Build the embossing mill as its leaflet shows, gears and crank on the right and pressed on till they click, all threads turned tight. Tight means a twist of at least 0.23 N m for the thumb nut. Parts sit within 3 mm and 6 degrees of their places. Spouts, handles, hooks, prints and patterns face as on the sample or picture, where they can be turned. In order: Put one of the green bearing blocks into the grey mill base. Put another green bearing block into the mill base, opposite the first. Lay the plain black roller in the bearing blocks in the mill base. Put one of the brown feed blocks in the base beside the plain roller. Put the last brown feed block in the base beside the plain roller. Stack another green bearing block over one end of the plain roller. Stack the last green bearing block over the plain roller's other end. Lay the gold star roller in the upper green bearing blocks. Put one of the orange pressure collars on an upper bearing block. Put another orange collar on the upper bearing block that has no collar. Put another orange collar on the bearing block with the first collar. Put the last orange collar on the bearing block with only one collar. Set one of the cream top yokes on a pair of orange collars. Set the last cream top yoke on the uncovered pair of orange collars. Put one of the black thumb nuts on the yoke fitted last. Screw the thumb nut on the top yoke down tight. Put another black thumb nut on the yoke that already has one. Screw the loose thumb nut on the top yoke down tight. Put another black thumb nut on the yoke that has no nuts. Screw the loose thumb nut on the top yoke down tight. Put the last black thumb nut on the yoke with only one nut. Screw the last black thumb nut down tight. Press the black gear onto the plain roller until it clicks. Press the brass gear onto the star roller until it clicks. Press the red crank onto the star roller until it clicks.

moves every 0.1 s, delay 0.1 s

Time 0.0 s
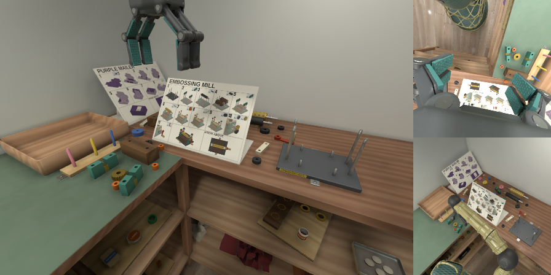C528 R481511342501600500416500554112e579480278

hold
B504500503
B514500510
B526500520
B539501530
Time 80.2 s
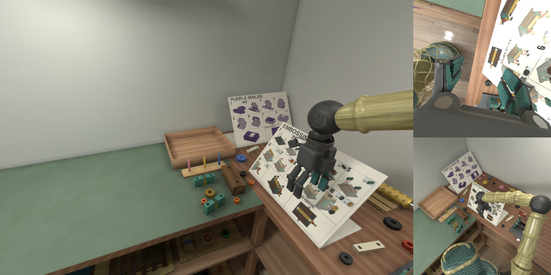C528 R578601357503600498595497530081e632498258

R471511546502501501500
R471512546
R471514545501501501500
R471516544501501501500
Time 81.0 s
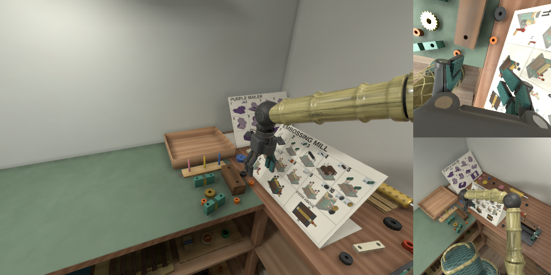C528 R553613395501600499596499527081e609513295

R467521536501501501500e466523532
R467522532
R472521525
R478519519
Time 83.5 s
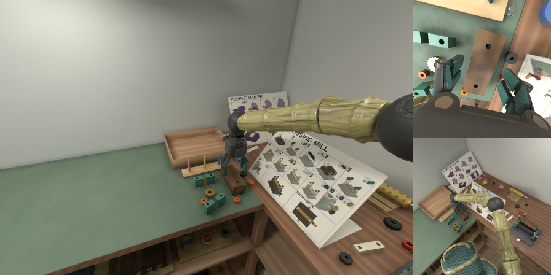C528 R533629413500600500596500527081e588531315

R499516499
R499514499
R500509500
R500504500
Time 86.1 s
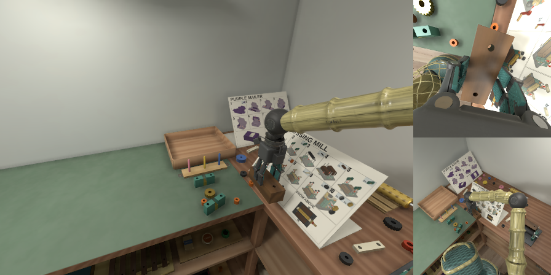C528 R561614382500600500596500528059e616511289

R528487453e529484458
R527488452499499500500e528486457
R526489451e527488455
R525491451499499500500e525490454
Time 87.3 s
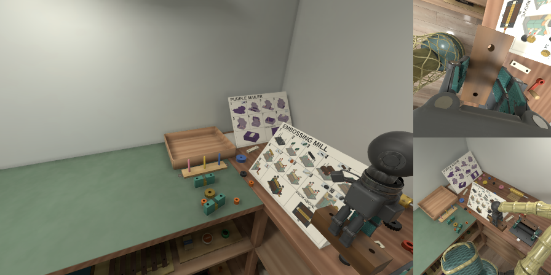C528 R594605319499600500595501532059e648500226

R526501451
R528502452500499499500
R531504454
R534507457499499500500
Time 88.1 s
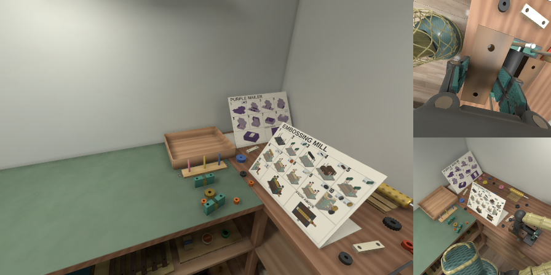C528 R621610284499600501594501535059e663523177

R527514498
R517510502
R508507502
R502502501500500499500
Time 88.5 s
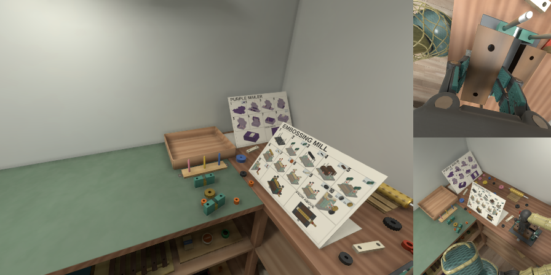C528 R631616282499600500594501535059e665530170

hold
R500499500
hold
hold
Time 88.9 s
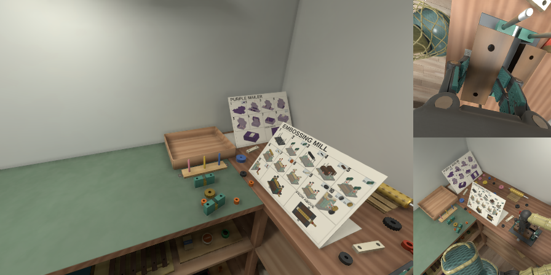C528 R632617283500600500594500535059e666531171

hold
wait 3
R499499501
R498499501
hold
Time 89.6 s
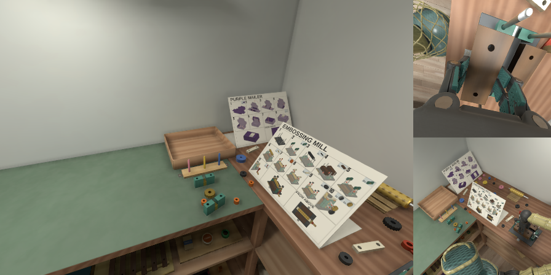C528 R632617283500600500594500535059e665531171

hold
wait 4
R499500500
R499502500500499500500
R499504500
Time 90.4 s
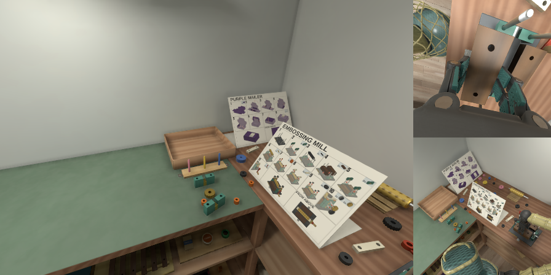C528 R631617283500600500594500535059e666530171

R499504500
R499504500
R499505500
R499505500
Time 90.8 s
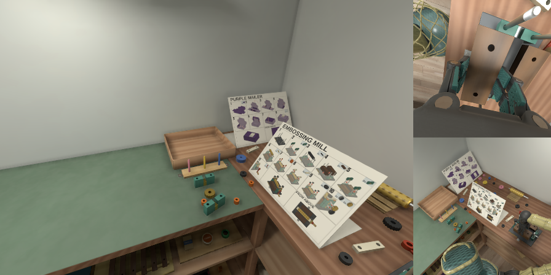C528 R631619283500600500593500536059e666531172

R499505500
R500505500
R500505500
R499504500
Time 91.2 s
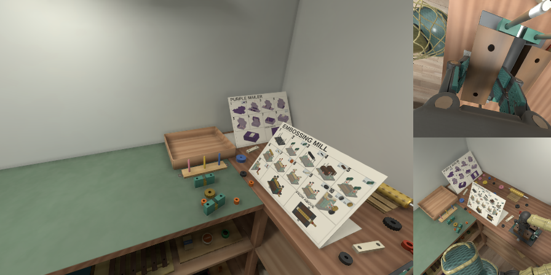C528 R631622283500600500593500536059e666531172

R499504500
R499504501
R499505501
R499505500
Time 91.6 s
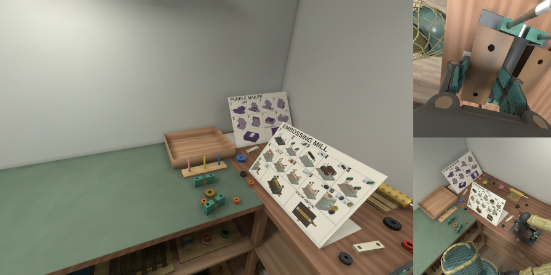C528 R631624283500600500593500536059e667532173

R500504500
R500504500
R500505500
R500505500
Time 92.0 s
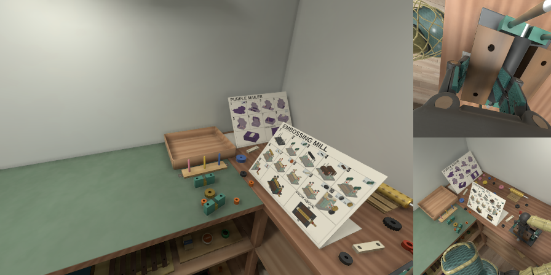C528 R631627283500600500594500535059e667532174

R500505500
R500505500
R500505500
R500504500
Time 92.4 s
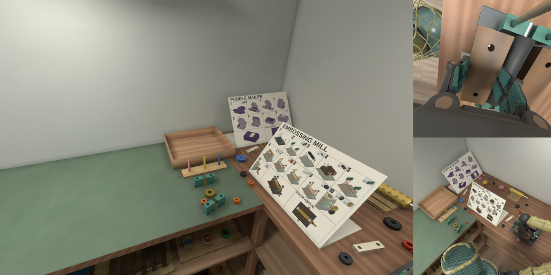C528 R631629283500600500594500535059e668533175

R500504500
R500504500
hold
hold
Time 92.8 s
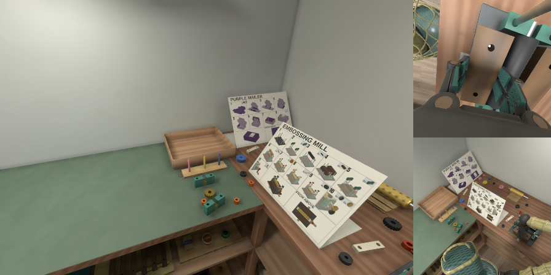C528 R631631283500600500594500535059e668533175

hold
R500500500500499500510
R500500500500499500504
hold
hold
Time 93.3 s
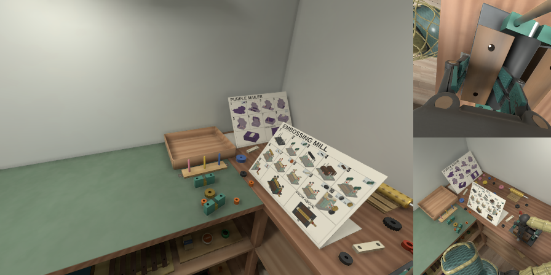C528 R631631283500600500593500536063e668534175

R500498500
R500494500
R498490501
R494487503
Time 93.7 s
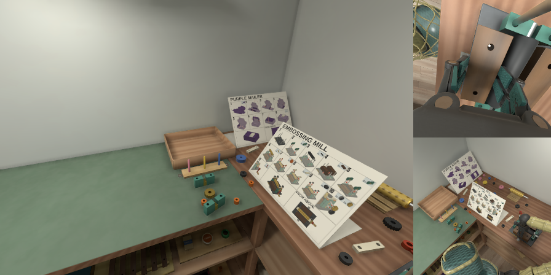C528 R631630283500600500593500536063e668533175

R487486508500498500473e498491509
R478487514500496500500
R469490520500492500500
R461491525500487500500
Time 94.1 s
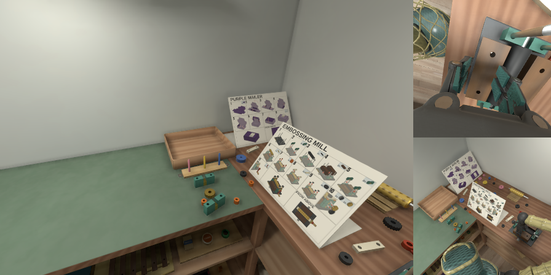C528 R626624286500600500592500539045e667529180

R456493528501483500500
R454495530501480500500
R455496530501479501500
R455497531501479501500
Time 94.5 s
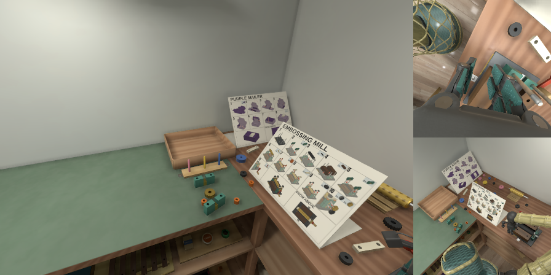C528 R606621299501600500578499563036e661515207

R455499531501479501500
R455500532501479501500
R457502533501479501500
R459503535501479501500
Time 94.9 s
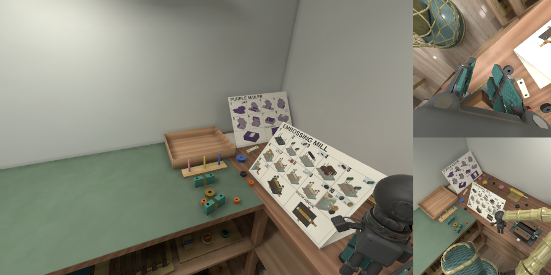C528 R589621310500600501558499581036e656511225

R459504537501478500500
R460505538501479500500
R460505537501479500500
R461505537501479500500
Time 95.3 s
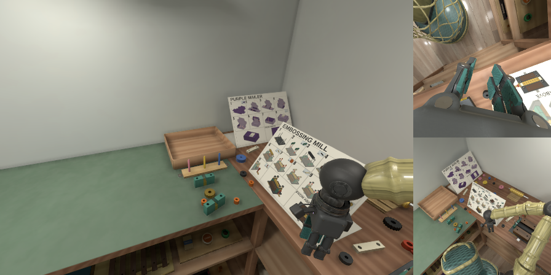C528 R570623328500600501527499596036e645511255

R460504536501479500500
R459503536501479501500
R458502535501478501500
R459502535500478500500
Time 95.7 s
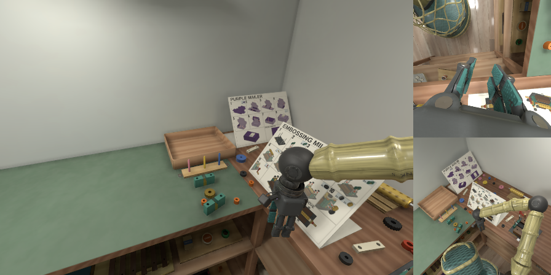C528 R555624341500600501499499600036e637514270

R459503534500479500500
R458503534501479500500
R457502534501479500500
R457503533500480500500
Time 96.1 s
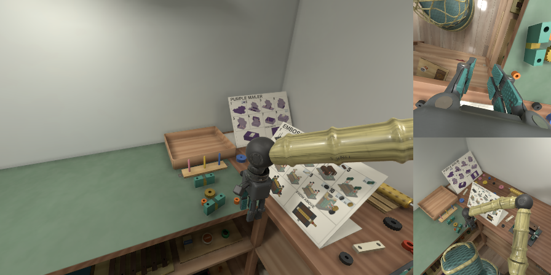C528 R537625356500600500468500595036e625521289

R458504532500482500500
R461504531501484500500
R466504526501488500500
R473504521501493500500
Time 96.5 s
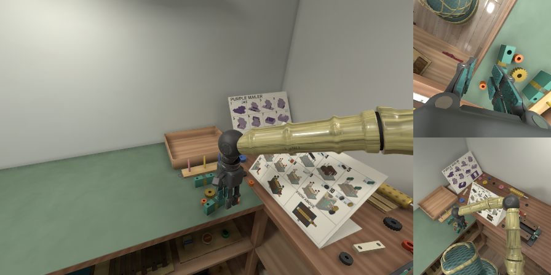C528 R517627371500600499441500581036e607530306

R481505515501497500500
R490504509
R496502503
R499500501
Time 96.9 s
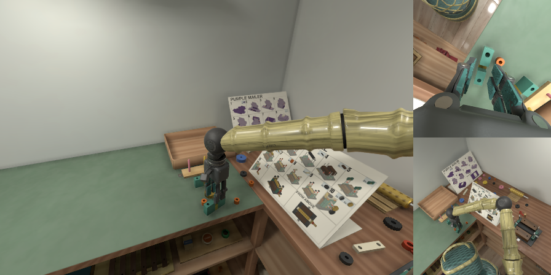C528 R510629376500600500438500578036e602532310

hold
hold
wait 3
R501500499
hold
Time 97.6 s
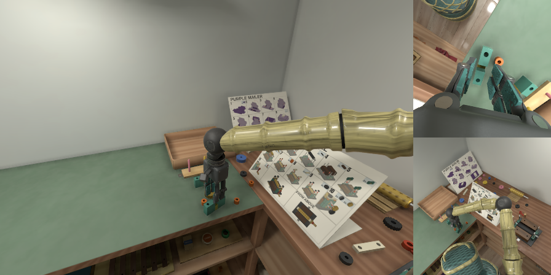C528 R510629377500600500438500578036e602532310

hold
hold
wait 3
R500506501
R500513501e497504503
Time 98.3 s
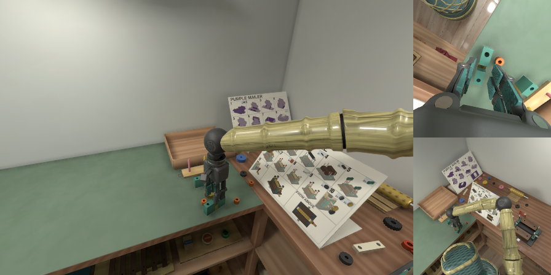C528 R510629377500600500438500578036e602533310

R500519501500499500500e497506504
R500521501
R500518500
R500512500
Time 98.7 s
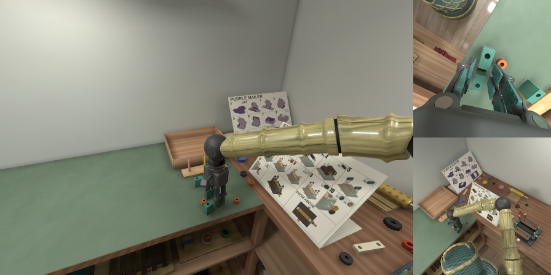C528 R510636377500600500437500578036e601535312

R500505500
hold
hold
R500500500500500500474
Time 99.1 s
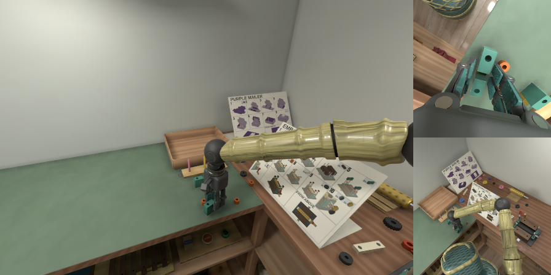C528 R510639377500600500437500578036e601537313

hold
hold
hold
hold
